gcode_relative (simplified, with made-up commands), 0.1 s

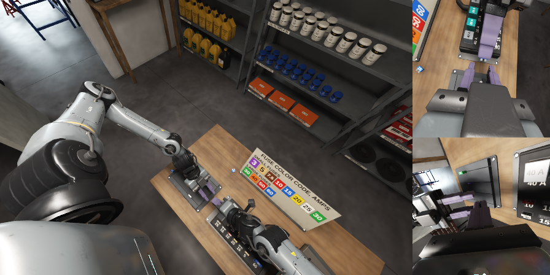R 289 124 124, -13 68 -72, 11 -71 -70, 4. L 282 168 115, 14 -69 -71, -98 -20 0, 31. Base. Camera 196 55 893, 26 40 -88, 84 -55 0

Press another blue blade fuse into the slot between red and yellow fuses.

T1 G91 G1 X0.1 Y-17.2 Z-1.8 A-4.6 B3.4 C-5.9 S0.0
T2 G91 G1 X13.8 Y6.7 Z-3.8 A2.8 B3.1 C3.0 S30.7
